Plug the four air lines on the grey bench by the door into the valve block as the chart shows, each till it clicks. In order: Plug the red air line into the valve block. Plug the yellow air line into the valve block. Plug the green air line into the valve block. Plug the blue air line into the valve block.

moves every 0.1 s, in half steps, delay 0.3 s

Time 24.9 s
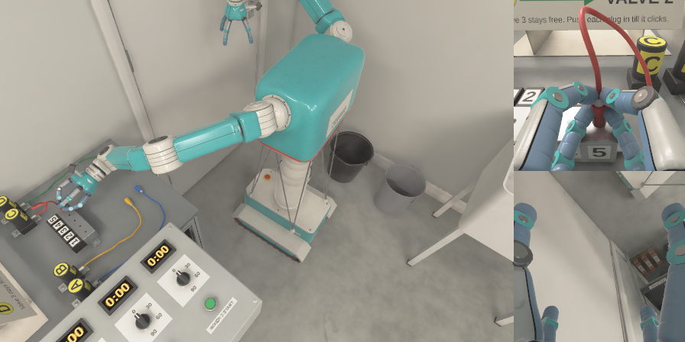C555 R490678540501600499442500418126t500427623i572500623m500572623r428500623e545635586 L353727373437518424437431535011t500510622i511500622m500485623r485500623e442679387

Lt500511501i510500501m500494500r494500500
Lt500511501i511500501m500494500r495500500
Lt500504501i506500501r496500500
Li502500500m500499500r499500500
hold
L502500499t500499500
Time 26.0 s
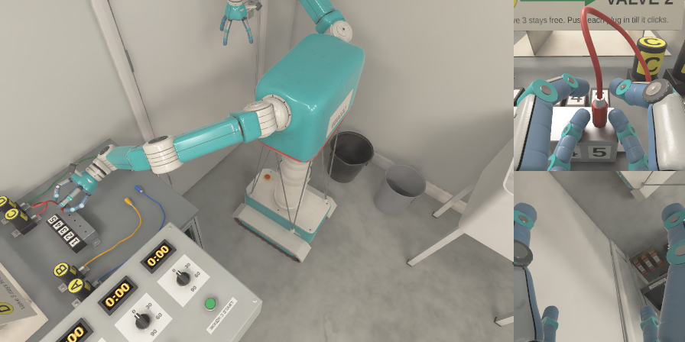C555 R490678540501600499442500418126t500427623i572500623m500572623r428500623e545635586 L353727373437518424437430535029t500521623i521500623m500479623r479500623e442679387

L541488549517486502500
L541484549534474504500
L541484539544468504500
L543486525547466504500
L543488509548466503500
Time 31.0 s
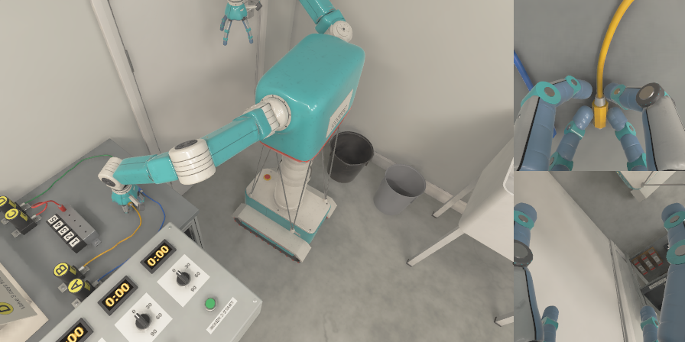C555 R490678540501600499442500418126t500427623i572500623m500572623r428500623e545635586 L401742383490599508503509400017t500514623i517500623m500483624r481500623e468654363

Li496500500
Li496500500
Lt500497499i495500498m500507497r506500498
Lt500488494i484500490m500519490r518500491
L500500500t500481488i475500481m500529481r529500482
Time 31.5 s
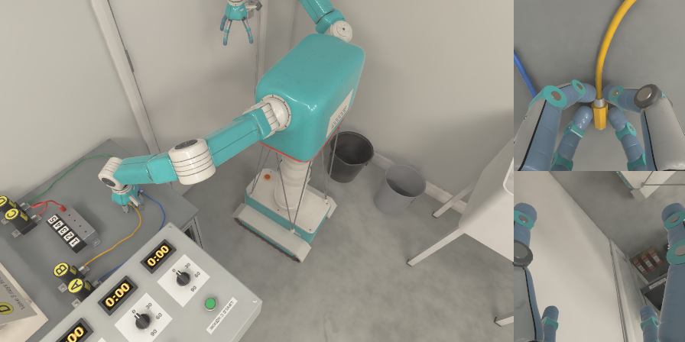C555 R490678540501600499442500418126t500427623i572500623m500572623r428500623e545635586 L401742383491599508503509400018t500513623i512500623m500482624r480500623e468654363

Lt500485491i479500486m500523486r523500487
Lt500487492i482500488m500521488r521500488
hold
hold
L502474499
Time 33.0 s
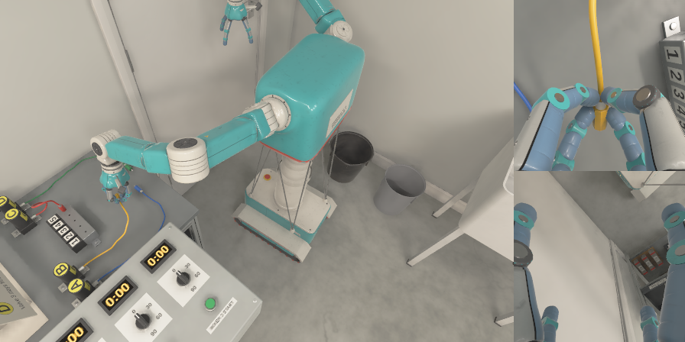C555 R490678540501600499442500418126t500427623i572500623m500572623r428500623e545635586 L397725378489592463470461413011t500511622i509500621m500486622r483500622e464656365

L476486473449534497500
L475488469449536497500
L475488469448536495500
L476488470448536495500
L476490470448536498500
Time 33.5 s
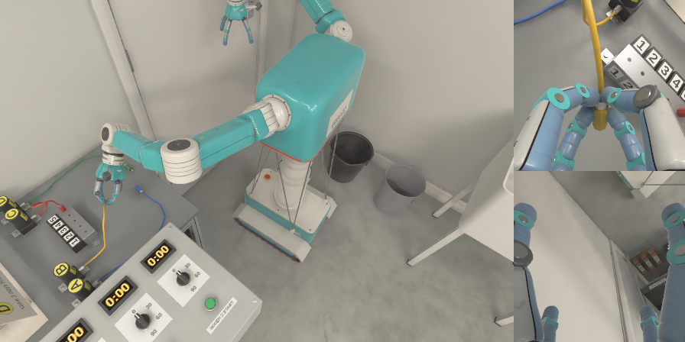C555 R490678540501600499442500418126t500427623i572500623m500572623r428500623e545635586 L390719370473565429445429455011t500511622i509500621m500486622r483500622e460661367

L475490469448536498500
L475492469451534496500
L480498472462526497500
L485504478476516499500
L487510480483512501500e494504505
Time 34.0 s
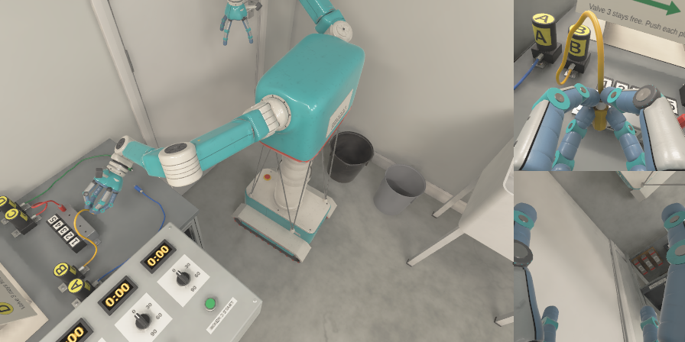C555 R490678540501600499442500418126t500427623i572500623m500572623r428500623e545635586 L382716362448528419437423513011t500511622i509500621m500486622r483500622e460664367

L487514480484510500500e489498512
L485518481490508500500e486502514
L486524483e484506515
L493518488e489508509
hold
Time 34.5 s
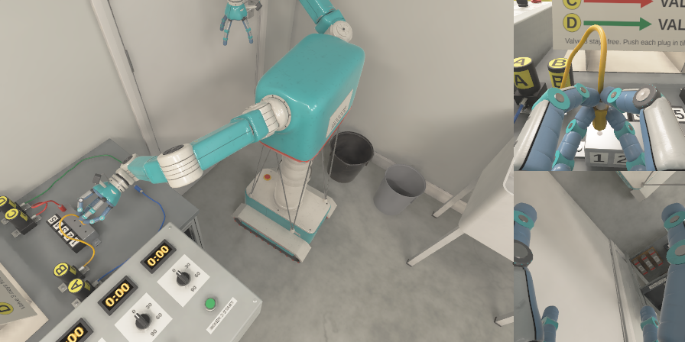C555 R490678540501600499442500418126t500427623i572500623m500572623r428500623e545635586 L378718356437512423440430538011t500511622i509500621m500486622r483500622e458665368

hold
hold
hold
L500500497506500501500
L502506496508500501500
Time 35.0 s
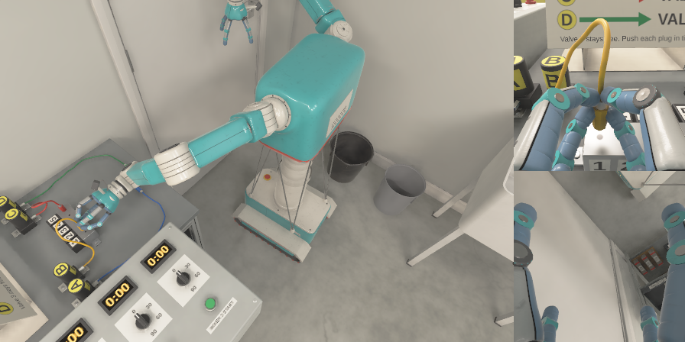C555 R490678540501600499442500418126t500427623i572500623m500572623r428500623e545634586 L376722354437511423440430539011t500511622i508500621m500486622r483500622e456666369

L502508496508500501500
L502508499506500501500
L502506499
L502508499
L502508499
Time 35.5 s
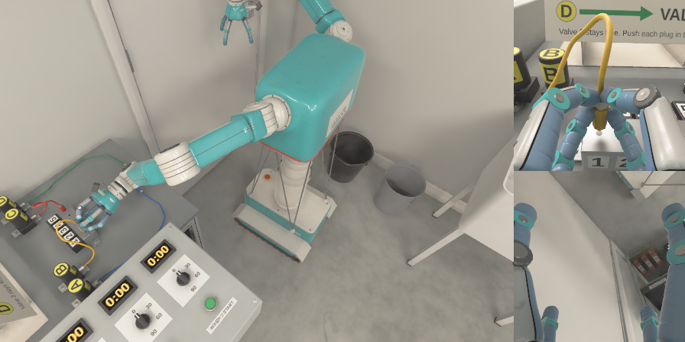C555 R490678540501600499442500418126t500427623i572500623m500572623r428500623e545635586 L376724354437515424441427535011t500511622i508500621m500486622r483500622e457666369

L500508500
L500510500t500485491i480500486m500523485r524500486
L502514499t500482489i477500484m500526483r526500484
L502516499502500499500t500480487i475500481m500528480r529500481
L500518500
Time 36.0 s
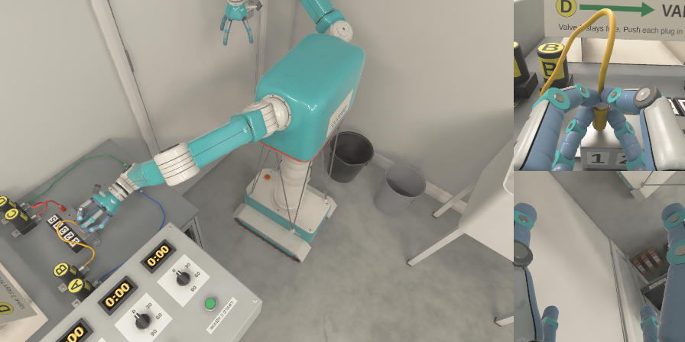C555 R490678540501600499442500418126t500427623i572500623m500572623r428500623e545634586 L376726354437514424441427535011t500511622i508500621m500486622r483500622e456667370

L500520500m500527481
L502524499
L502524499
L500524500
L500524500
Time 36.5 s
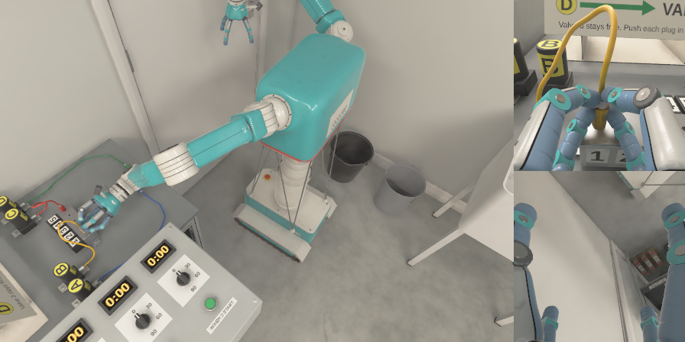C555 R491678541501600499442500418126t500427623i572500623m500572623r428500623e545635586 L376727354437514424442427535011t500512622i507500621m500487621r483500622e455668371

L499502498502500499500
L499502498502500496500
hold
hold
hold
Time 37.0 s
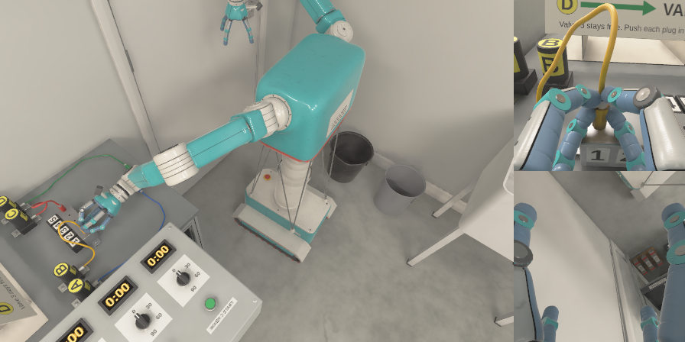C555 R490678540501600499442500418126t500427623i572500623m500572623r428500623e545635586 L376727354437514424442426535011t500512622i507500620m500487622r483500622e455668370

hold
L502498499500502497500
L502492499
L502492499502500499500
hold
hold
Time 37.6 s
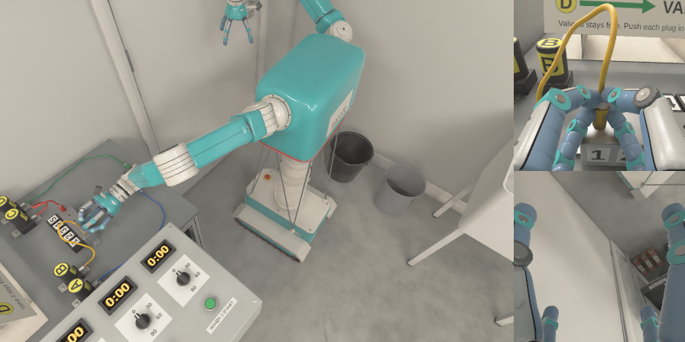C555 R490678540501600499442500418126t500427623i572500623m500572623r428500623e545635586 L376727354437515424441427535011t500511622i507500620m500487622r483500622e456667370

Lt500483488i480500484m500525483r527500483
L503494500t500493495i492500494m500513493r516500492
Lt500505500i508500501m500498500r502500499
Lt500509502i513500503m500492502r497500501
L503494500t500510501i515500503m500492501r497500500
Lt500507501i510500502m500493501r497500500
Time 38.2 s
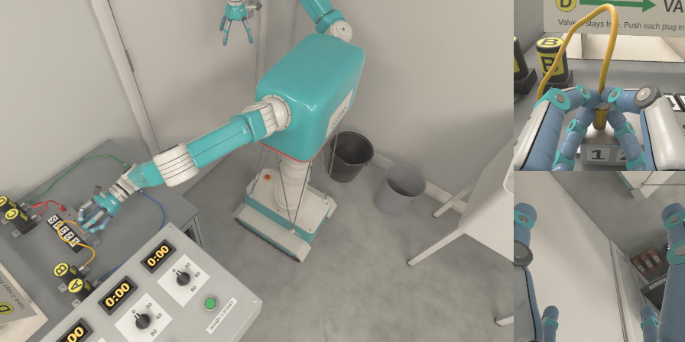C555 R490678540501600500442500418126t500427623i572500623m500572623r428500623e545634586 L376727354437516424441427534013t500513622i508500620m500486622r482500623e456667370

L504498505t500504500i506500501m500495500r496500500
L516498520t500503500i504500500
L533496538499504496500
L542490546502514480500
L544486549503524465500
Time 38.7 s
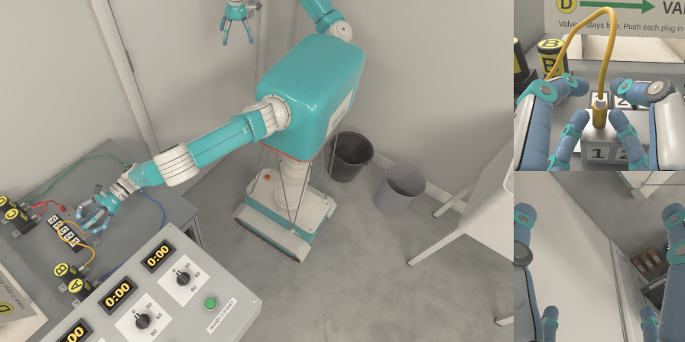C555 R490678540501600499442500418126t500427623i572500623m500572623r428500623e545634586 L378726356437516424441427534032t500523623i523500623m500477623r477500623e456667370

L537484553504532456500
L523488555506536452500
L509492559506536449500
L501494563506536449500
L500494564504536451500
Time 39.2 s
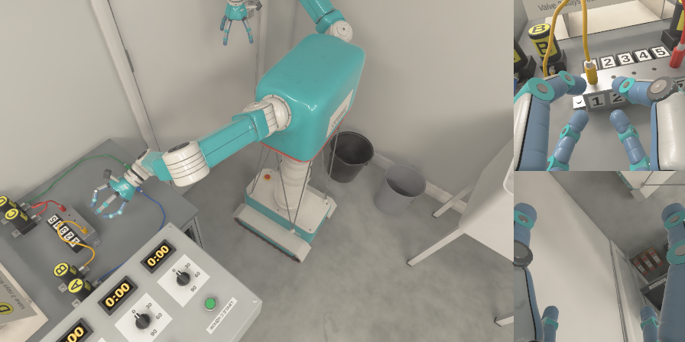C555 R490678540501600499442500418126t500427623i572500623m500572623r428500623e545635586 L387724371429539441430447549034t500524623i524500623m500476623r476500623e466657364

L500496564504536451500
L498498562504536451500
L498500565504536451500
L498502565506536449500
L498506562505536448500
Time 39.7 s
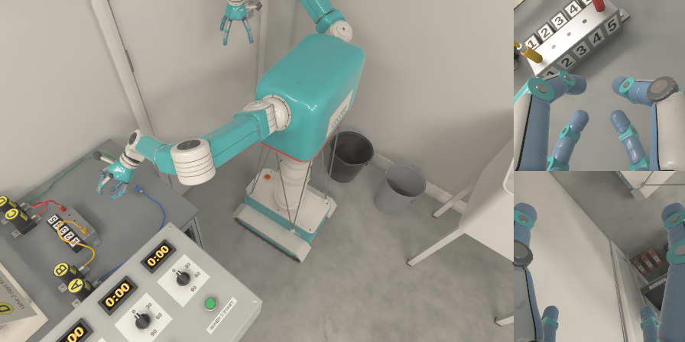C555 R490678540501600499442500418126t500427623i572500623m500572623r428500623e545635586 L387724389440572466433477571034t500524623i524500623m500476623r476500623e468654363

L498510562504538451500
L500510564504538451500
L498512565504536451500
L498516565504536451500e438524564
L498532562505534455500e442526569
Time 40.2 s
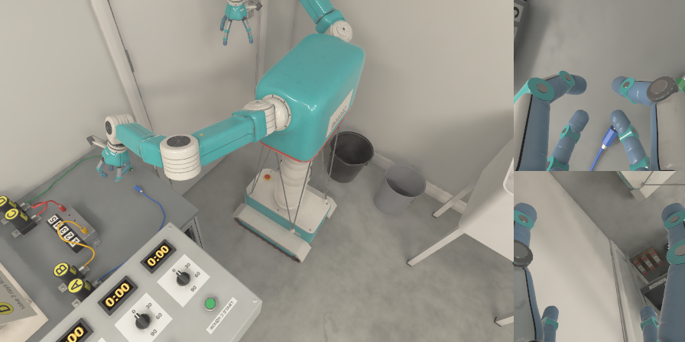C555 R490678540501600500442500418126t500427623i572500623m500572623r428500623e545635586 L387727407472595486457501590034t500524623i524500623m500476623r476500623e457658371

L498544558504528463500
L499544544502520473500
L501532530502512483500
L501514514501506492500
hold
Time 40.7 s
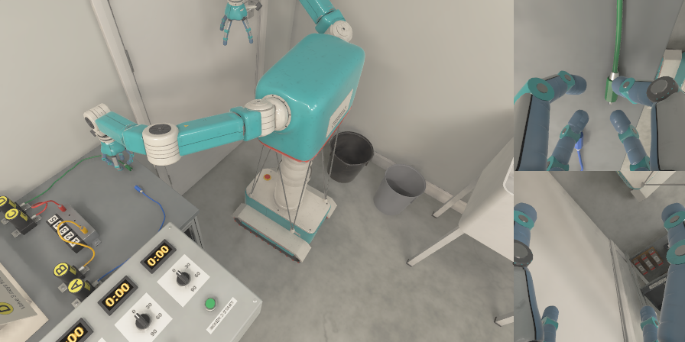C555 R490678540501600499442500418126t500427623i572500623m500572623r428500623e545634586 L387736423506599492486509599034t500524623i524500623m500476623r476500623e443667388

L502498499
hold
hold
L502502499
L503506498500502500500
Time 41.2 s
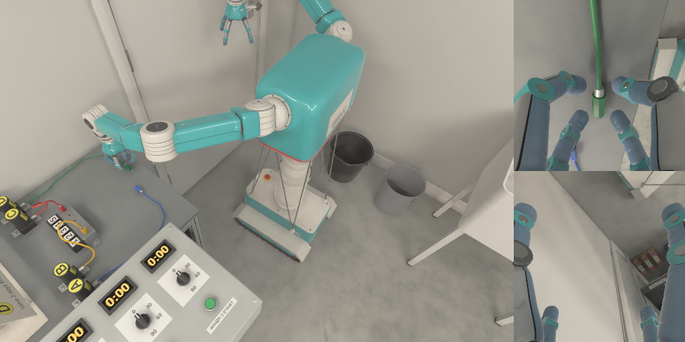C555 R490678540501600499442500418126t500427623i572500623m500572623r428500623e545634586 L387739426510599492489509599034t500524623i524500623m500476623r476500623e441669391

L503508498
L502506499501502502500
L502506499
L502508499
L502508499
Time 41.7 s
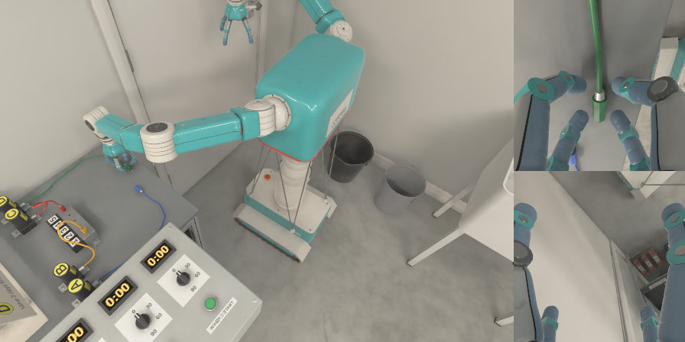C555 R490678540501600499442500418126t500427623i572500623m500572623r428500623e545634586 L387741425510599492490509599034t500524623i524500623m500476623r476500623e441669391

L502506499
L502496499
Li500500501
hold
hold
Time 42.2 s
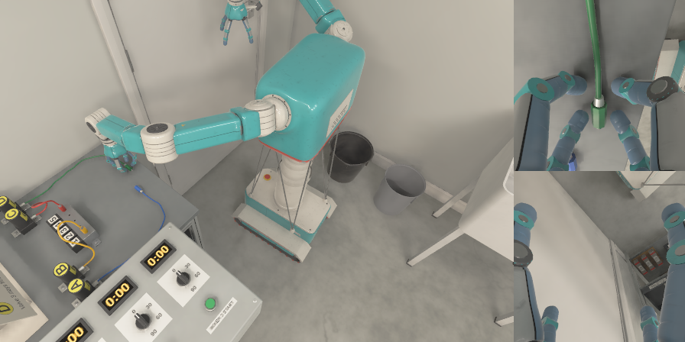C555 R490678540501600499442500418126t500427623i572500623m500572623r428500623e545634586 L388742425509599493490508599034t500524623i524500623m500476623r476500623e441670390

hold
hold
L502500499
L502502499t500496500i495500499m500504500r504500500
Li494500500m500505500r505500500
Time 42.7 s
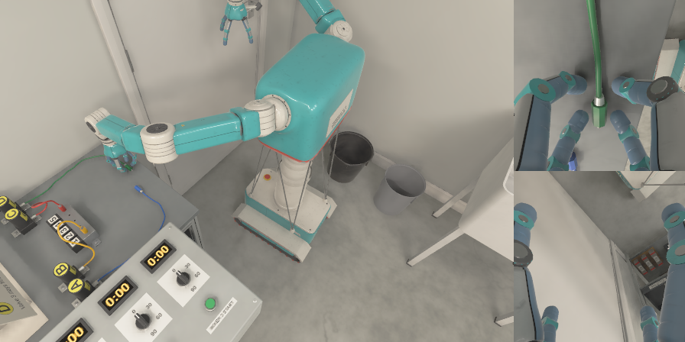C555 R490678540501600499442500418126t500427623i572500623m500572623r428500623e545634586 L387742425509599493490508599034t500524623i524500623m500476623r476500623e441670390

L502502499t500496500r505500500
L502502499t500496500i495500500m500505500r505500500
Lt500496500i495500500m500505500r505500500
Lt500496500i495500500m500505500r505500500
Lt500496501i495500501m500500499r501500500
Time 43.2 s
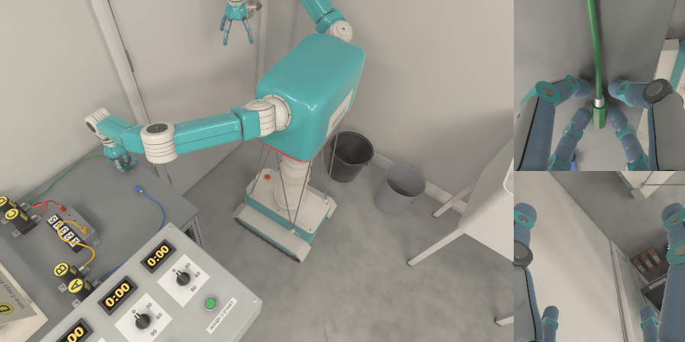C555 R490678540501600499442500418126t500427623i572500623m500572623r428500623e545634586 L387742425509599493490508599025t500519623i518500623m500481623r481500623e441670390

Lt500496500i495500500m500499499r500500499
Lt500496500i495500500
Lt500495500i499500500
Lt500499500i499500499r502500499
Lt500492496i487500493m500513495r514500494
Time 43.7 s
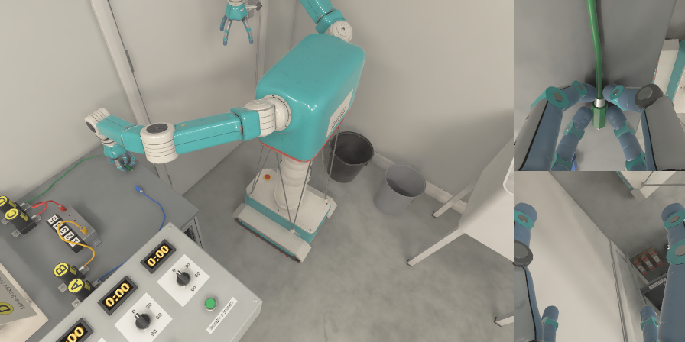C555 R490678540501600499442500418126t500427623i572500623m500572623r428500623e545634586 L387742425509599493490508599018t500513623i512500623m500481623r481500624e441670391

Lt500484490i475500484m500525487r525500486
Lt500479485i469500476m500531479r531500479
Lt500480486i470500477m500529480
Lm500528481
hold
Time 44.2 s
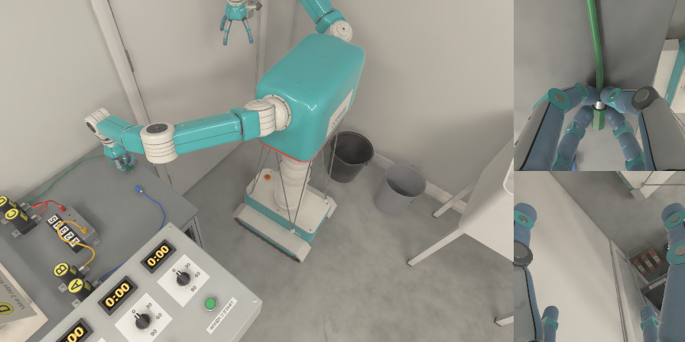C555 R490678540501600499442500418126t500427623i572500623m500572623r428500623e545634586 L387742425509599493490508599012t500510622i509500622m500485622r485500622e441670391

hold
L502478499
L502456496500498503500
L499446486499486518500t500487492i478500486m500521488r522500487
L496448472497476535500i479500486m500520488r521500488
L496454462496470544500
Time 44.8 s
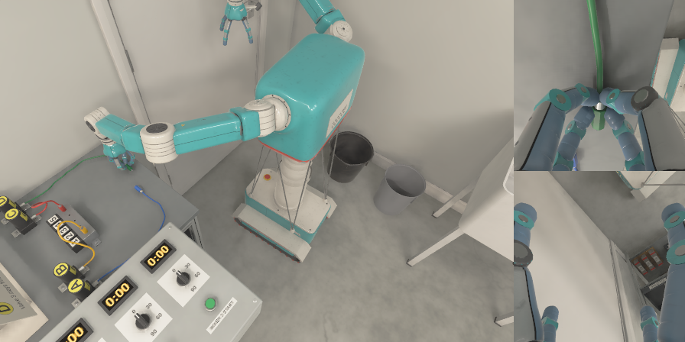C555 R490678540501600499442500418126t500427623i572500623m500572623r428500623e545634586 L388738425509599492489509599011t500510622i509500622m500485622r485500622e442668390

L495460461498466545500
L493462459496464547500
L493462459496466547500
L494466457497466548500
L493470452497464548500
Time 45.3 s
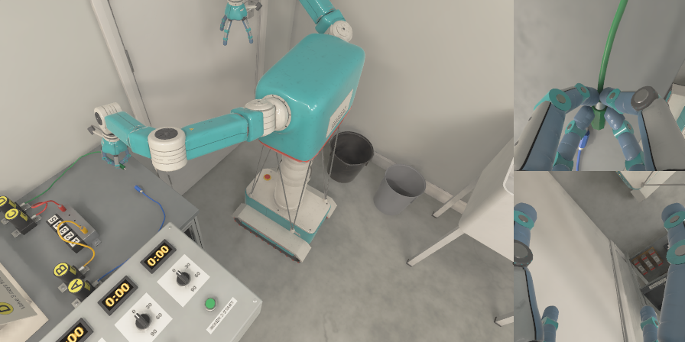C555 R490678540501600499442500418126t500427623i572500623m500572623r428500623e545634586 L385727415473595486459502591011t500510622i509500622m500485622r485500622e453660376

L491476443496464547500
L489484435494466548500
L488488430496466549500
L487488429497466548500
L486488427497464548500
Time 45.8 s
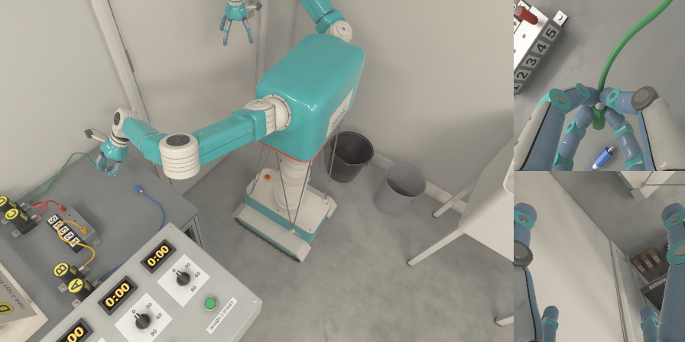C555 R490678540501600499442500418126t500427623i572500623m500572623r428500623e545634586 L382720401441575469436480574011t500510622i509500622m500485622r485500622e461657368

L486488427496464549500
L486488427496466549500
L487488429497466548500
L487488429497464548500
L485492430496466547500
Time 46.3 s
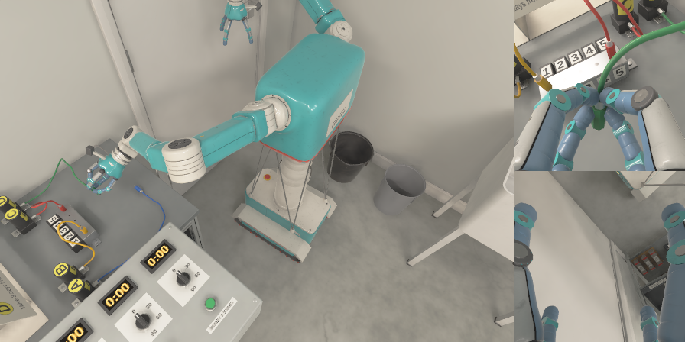C555 R490678540501600499442500418126t500427623i572500623m500572623r428500623e545634586 L377717380428543445430451552011t500510622i509500622m500485622r485500622e462658366

L482508435497472538500
L480522442497480528500
L482528461497490515500e476526519
L487526477e482514516
L494514492e492510506
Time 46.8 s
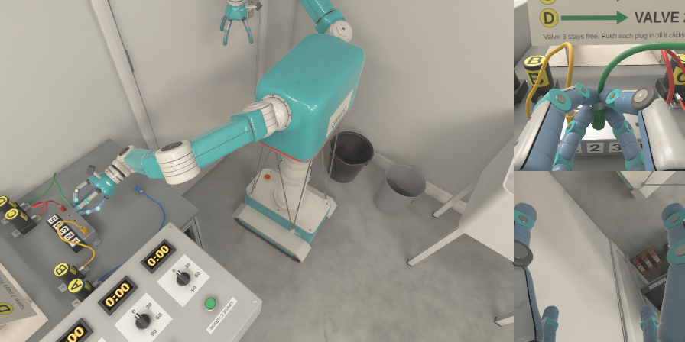C555 R490678540501600499442500418126t500427623i572500623m500572623r428500623e545634586 L372717362436515425441427536011t500510622i509500622m500485622r485500622e456666370

Le498504501
hold
hold
hold
hold
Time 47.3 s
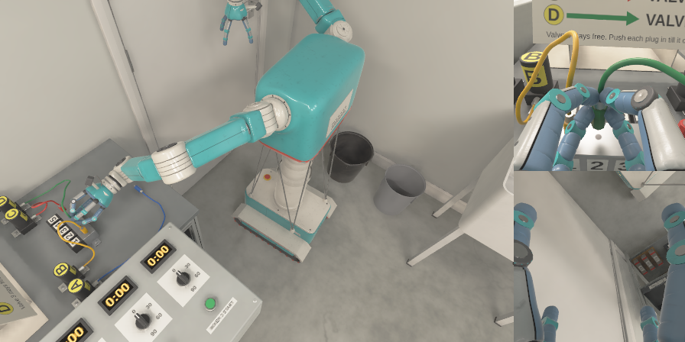C555 R490678540501600499442500418126t500427623i572500623m500572623r428500623e545635586 L370721359436513424442426535011t500510622i509500622m500485622r485500622e454668372

hold
hold
hold
hold
hold
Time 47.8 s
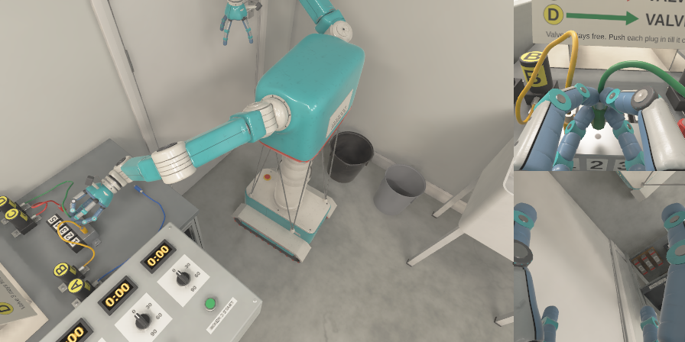C555 R490678540501600499442500418126t500427623i572500623m500572623r428500623e545635586 L370721359436513424442426535011t500510622i509500622m500485622r485500622e454668372

hold
hold
hold
hold
L502498499
